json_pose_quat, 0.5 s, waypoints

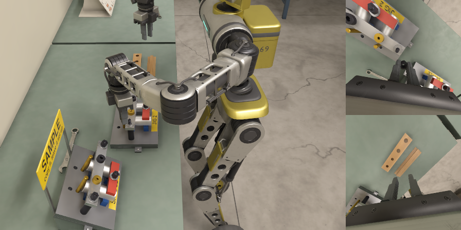R 300 -330 172, 0 -1 -100, -69 -72 0, 28. L 411 188 145, 0 0 -100, -26 97 0, 16. Base. Camera 355 1099 924, -9 -76 -65, -99 12 0
{"right": {"position": [0.300, -0.330, 0.172], "rotation": [0.002, 0.928, -0.372, 0.002], "gripper": 0.028}, "left": {"position": [0.411, 0.188, 0.145], "rotation": [0.001, 0.130, -0.991, -0.002], "gripper": 0.016}, "base": [0.000, 0.000, 0.000]}

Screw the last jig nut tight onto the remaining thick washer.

{"right": {"position": [0.299, -0.330, 0.172]}, "left": {"position": [0.396, 0.162, 0.142], "rotation": [0.000, 0.523, -0.853, -0.002], "gripper": 0.000}}
